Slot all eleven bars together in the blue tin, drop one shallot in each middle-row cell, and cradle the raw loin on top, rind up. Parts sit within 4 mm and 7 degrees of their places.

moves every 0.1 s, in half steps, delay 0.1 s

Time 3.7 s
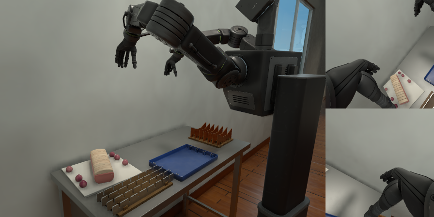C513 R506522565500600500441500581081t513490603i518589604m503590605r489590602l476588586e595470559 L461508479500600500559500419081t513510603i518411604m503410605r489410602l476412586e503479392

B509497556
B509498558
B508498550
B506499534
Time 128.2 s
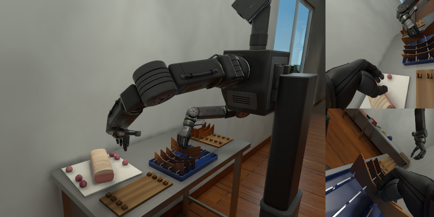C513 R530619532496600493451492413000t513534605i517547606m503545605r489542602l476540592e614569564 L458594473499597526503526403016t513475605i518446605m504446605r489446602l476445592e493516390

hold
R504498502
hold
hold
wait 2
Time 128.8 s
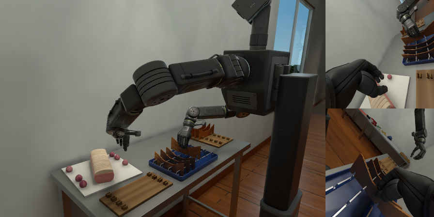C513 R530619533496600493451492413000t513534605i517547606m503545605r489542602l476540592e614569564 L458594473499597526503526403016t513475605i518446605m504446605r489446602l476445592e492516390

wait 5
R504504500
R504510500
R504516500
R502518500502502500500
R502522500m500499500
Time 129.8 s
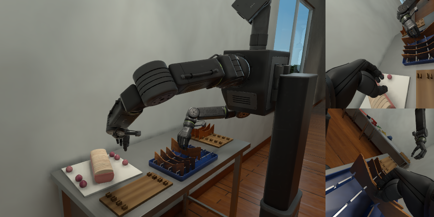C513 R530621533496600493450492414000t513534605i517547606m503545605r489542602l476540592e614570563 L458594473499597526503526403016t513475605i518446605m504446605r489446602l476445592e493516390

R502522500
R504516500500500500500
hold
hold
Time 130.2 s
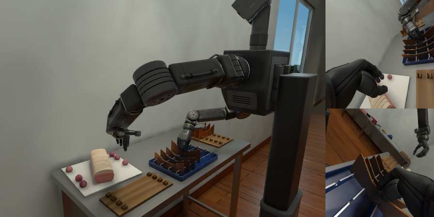C513 R530625533496600494450493414000t513534605i517547606m503545605r489542602l476540592e614571562 L458594473499597526503526403016t513475605i518446605m504446605r489446602l476445592e493516390

hold
hold
R502512500
R502526500
R502536498
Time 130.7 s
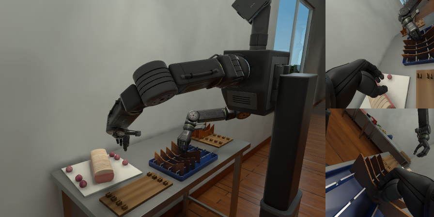C513 R530627533496600493450492414000t513534605i517547606m503545605r489542602l476540592e614571561 L458594473499597526503526403016t513475605i518446605m504446605r489446602l476445592e493516390

R504536498500502502500
R504524500
R504512500t500508497i500494498m500499500
Rt500503499i500498499r500499500
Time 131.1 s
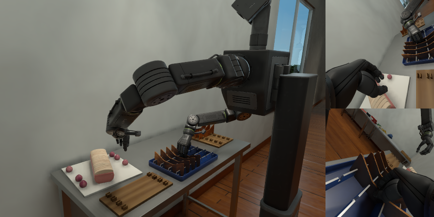C513 R530631532496600493449492414000t513534605i517547606m503545605r489542602l476540592e613572560 L458594473499597526503526403016t513475605i518446605m504446605r489446602l476445592e493516390

Rt500499500i500501500m500501500r500501500l500501500
Rt500499500i500502500m500502500r500502500l500502500
Rt500498500i500502500m500503500r500503500l500503500
Rt500498500i500502500m500503500r500503500l500503500
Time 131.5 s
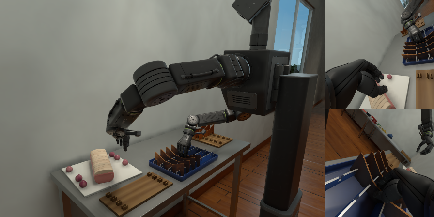C513 R530632532496600493449492414004t513532605i517549606m503547606r489543602l476542592e613572559 L458594473499597526503526403016t513475605i518446605m504446605r489446602l476445592e492516390

Rt500494500i500505500m500506500r500507500l499506500 L504498500
Rt500494500m500506500r500507499l500511500
Rr500508500l500509500
Rl500507500
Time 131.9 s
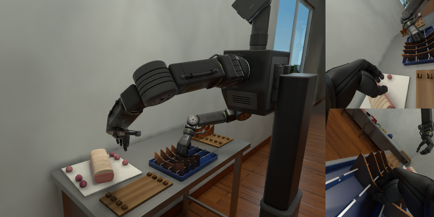C513 R530632532496600494449492414015t513526605i517554606m503553606r489551602l476551592e613572559 L458594473499597526503526403016t513475605i518446605m504446605r489446602l476445592e493516390

Rl501504500
hold
hold
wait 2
R504476504500506500500
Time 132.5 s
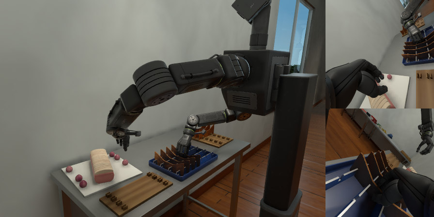C513 R530632532496600494449492414016t513525605i517554606m503554606r489554602l477555592e613572559 L458594473499597526503526403016t513475605i518446605m504446605r489446602l476445592e492516390

R507452509500514500500
R516428527500526500500
R526420546500536500500
R538428569500542500500
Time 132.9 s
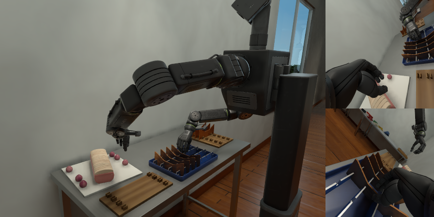C513 R532622536495600494439492421016t513525605i517554606m503554606r489554602l477555592e620570563 L458594473499597526503526403016t513475605i518446605m504446605r489446602l476445592e492516390

R548442586498546502500
R553462598498546502500
R555478604498546502500
R555490606500546500500
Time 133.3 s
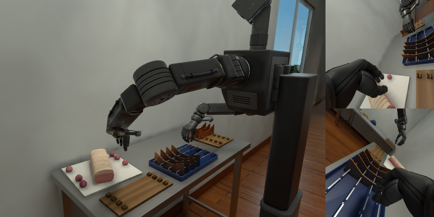C513 R540614552492600495420491440016t513525605i517554606m503554606r489554602l477555592e634565568 L458594473499597526503526403016t513475605i518446605m504446605r489446602l476445592e492516390

R557496605500546500500
R557498605500548500500
R557500605500548500500
R557500605500546500500
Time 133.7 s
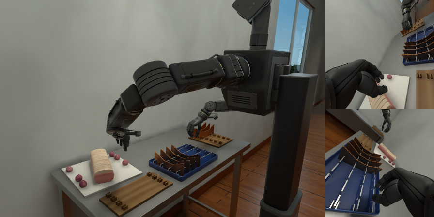C513 R549613570491600497407491465016t513525605i517554606m503554606r489554602l477555592e646560570 L458594473499597526503526403016t513475605i518446605m504446605r489446602l476445592e492516390

R555500606500546500500
R555500606500546500500
R555498606502546502500
R557500605502546502500
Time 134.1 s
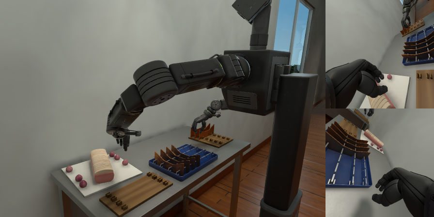C513 R558614588491600499401491492016t513525605i517554606m503554606r489554602l477555592e654555571 L458594473499597526503526403016t513475605i518446605m504446605r489446602l476445592e492516390

R557498605502546502500
R555500606500546500500
R555500606500546500500
R553502606500546500500
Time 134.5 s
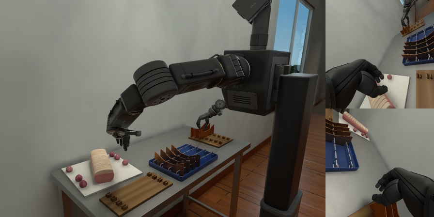C513 R567614607490599502402490519016t513525605i517554606m503554606r489554602l477555592e658551571 L458594473499597526503526403016t513475605i518446605m504446605r489446602l476445592e492516390

R555506604502546500500
R553516600502546500500
R550524594502544500500
R540534573500536500500
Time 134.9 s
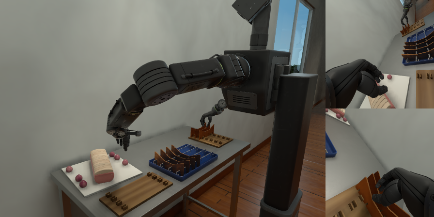C513 R576616624491599504411490544016t513525605i517554606m503554606r489554602l477555592e658551571 L458594473499597526503526403016t513475605i518446605m504446605r489446602l476445592e492516390

R526538548500526500500
R514530523502514500500
hold
R502504500502502500500
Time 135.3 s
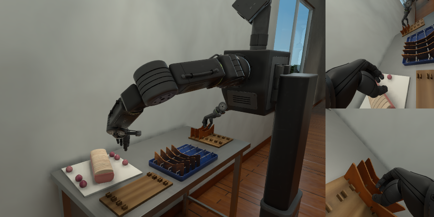C513 R580621631491599506417490554016t513525605i517554606m503554606r489554602l477555592e655554570 L458594473499597526503526403016t513475605i518446605m504446605r489446602l476445592e492516390

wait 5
R502498500
hold
R502500500
R502514498
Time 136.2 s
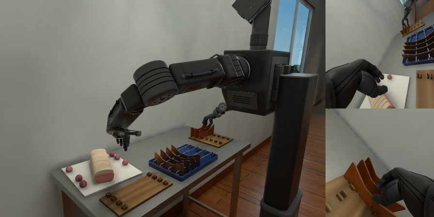C513 R580621631491599506417490555016t513525605i517554606m503554606r489554602l477555592e655554570 L458594473499597526503526403016t513475605i518446605m504446605r489446602l476445592e492516390

R502530498
R502540498
R500542498
R500530498
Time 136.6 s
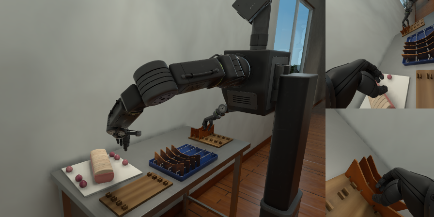C513 R580626631491599506417490555016t513525605i517554606m503554606r489554602l477555592e653557569 L458594473499597526503526403016t513475605i518446605m504446605r489446602l476445592e492516390

hold
hold
Rt500503500i500496500m500497500r500497500l500498500
Rt500506500i500493500m500494500r500494500l500495500
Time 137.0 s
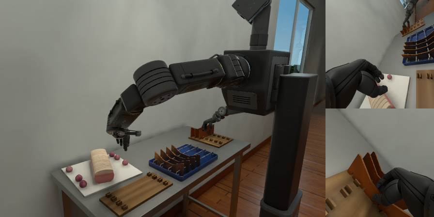C513 R579629631491599506417490555016t513525605i517554606m503554606r489554602l477555592e652558569 L458594473499597526503526403016t513475605i518446605m504446605r489446602l476445592e492516390

Ri500493500l500495500
Rt500505500i500492500m500494500r500494500l500495500
Rt500505500i500493499m500494499r500494500l500495500
Rt500505500m500494500r500494500l500495500
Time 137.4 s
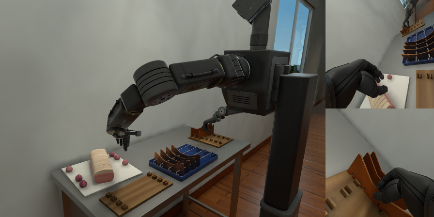C513 R579629631491599506417490555004t513531605i518547606m503547606r489547603l477550592e652558569 L458594473499597526503526403016t513475605i518446605m504446605r489446602l476445592e492516390

Rt500505498m500499499r500493500l500492500
Rt501509496i499494497m500500499
R502498498t501512495i499493497
R502482498r501498499
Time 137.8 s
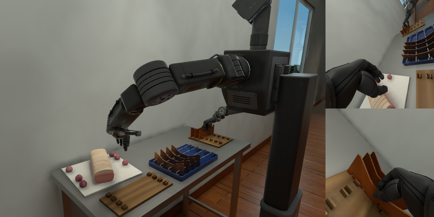C513 R579629631491599506417490555001t513532605i517545606m503544605r489541603l476542592e652558569 L458594473499597526503526403016t513475605i518446605m504446605r489446602l476445592e492516390

R502460500i500492497m500498499r501496498l500498500
R502430500
R502408498r501497498
R502406498
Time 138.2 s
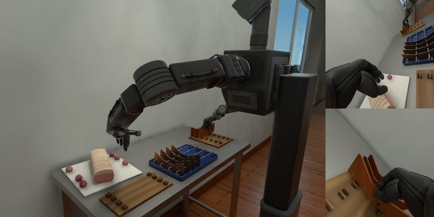C513 R579622631491599506417490555000t513532604i518545606m503544604r489540603l476540592e656554570 L458594473499597526503526403016t513475605i518446605m504446605r489446602l476445592e492516390

R502420498
R502448498t500511496r500499499
hold
hold
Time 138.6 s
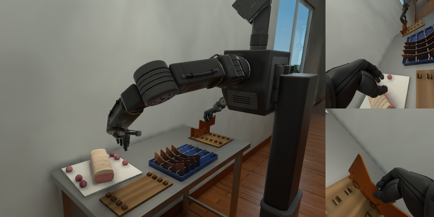C513 R580609631492599506417490555000t513532604i518545606m503543604r490540602l476539592e660549572 L458594473499597526503526403016t513475605i518446605m504446605r489446602l476445592e492516390

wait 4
R500498498
hold
hold
R502498498
hold
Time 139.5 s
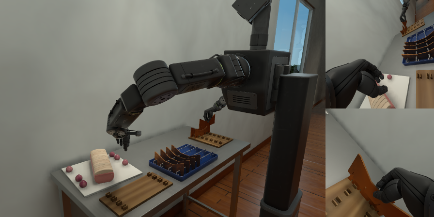C513 R579609631491599506417490555000t513532604i518545606m503544604r489540602l476539592e660549572 L458594473499597526503526403016t513475605i518446605m504446605r489446602l476445592e492516390

hold
R492500477500496500500
R482502455500490500500
R472504432500480500500
R465504421500470500500
R463506415498460500500
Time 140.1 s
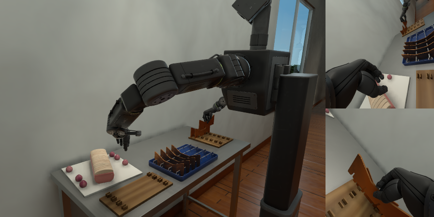C513 R576610623491599505413490548000t513532604i518545606m503544604r489540602l476539592e661549571 L458594473499597526503526403016t513475605i518446605m504446605r489446602l476445592e492516390

R462506413498456500500
R460506413498452500500t499511496
R462506413500452500500
R460506413500452500500
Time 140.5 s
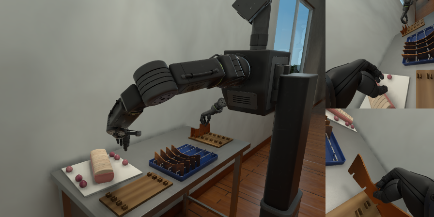C513 R569611609491600503404490525000t513532604i518545606m503544604r489541602l476539592e660550571 L458594473499597526503526403016t513475605i518446605m504446605r489446602l476445592e492516390

R462504413498452500500
R462504413498452500500
R460504413498452500500
R461506415498452498500
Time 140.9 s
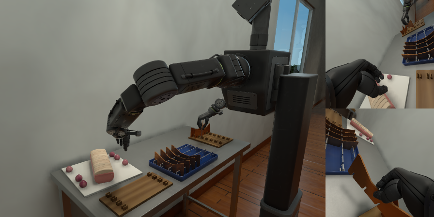C513 R562612594491600500401491497000t513532604i518545606m503544604r489541602l476539592e656552571 L458594473499597526503526403016t513475605i518446605m504446605r489446602l476445592e492516390

R461506415498452498500
R463506415500452500500
R462506413500452500500
R462504413500452500500
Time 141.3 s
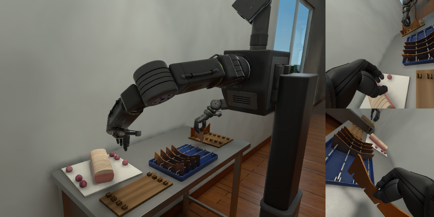C513 R555614579492600497405491469000t513532604i518545606m503544604r489541602l476539592e649557571 L458594473499597526503526403016t513475605i518446605m504446605r489446602l476445592e492516390

R463506415498452500500
R463504415498452500500
R463506415498452500500
R463506415500452498500
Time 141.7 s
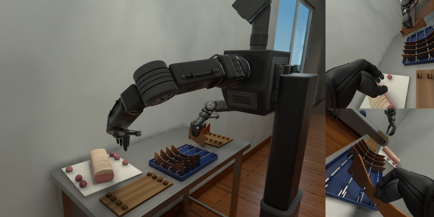C513 R549615564494600494418492443000t513532604i518545606m503544604r489541602l476539592e640562570 L458594473499597526503526403016t513475605i518446605m504446605r489446602l476445592e492516390

R463508415500452498500
R461508415500456500500
R463510417500460500500
R470512428500470500500
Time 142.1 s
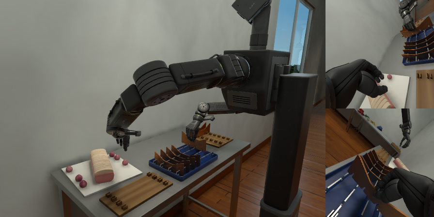C513 R542617550496600493437492423000t513532604i518545606m503544604r489541602l476539592e628566568 L458594473499597526503526403016t513475605i518446605m504446605r489446602l476445592e492516390

R477512444500480500500
R487510467
R495504484
hold
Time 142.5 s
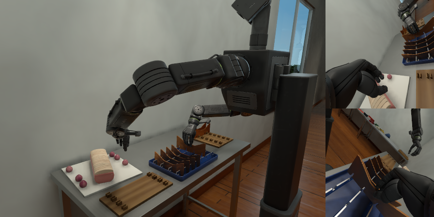C513 R537619541497600493446492416000t513532604i518545606m503544604r489541602l476539592e622568566 L458594473499597526503526403016t513475605i518446605m504446605r489446602l476445592e492516390

hold
R504498500
hold
hold
hold
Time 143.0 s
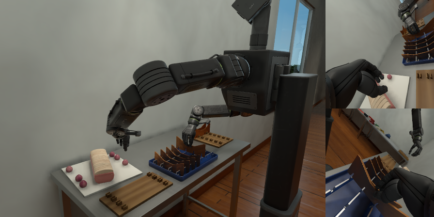C513 R537619540497600493446492416000t513532604i518545606m503544604r489541602l476539592e622568566 L458594473499597526503526403016t513475605i518446605m504446605r489446602l476445592e493516390

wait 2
R502500500
R502502500502500502500
R502504500504500502500
R504506500506500501500
R504508502
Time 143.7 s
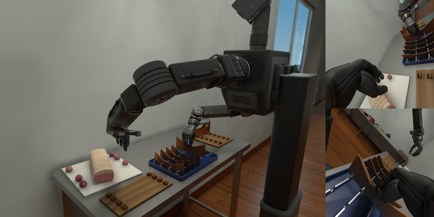C513 R537620540496600495446493416000t513532604i518545606m503544604r489541602l476539592e623568566 L458594473499597526503526403016t513475605i518446605m504446605r489446602l476445592e492516390

R504510500
R504516500
R504522500
R504518500
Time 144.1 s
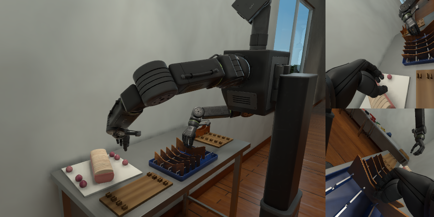C513 R537623540496600495446494416000t513532604i518545606m503544604r489541602l476539592e622569565 L458594473499597526503526403016t513475605i518446605m504446605r489446602l476445592e492516390

R504508500500500502500
hold
hold
hold
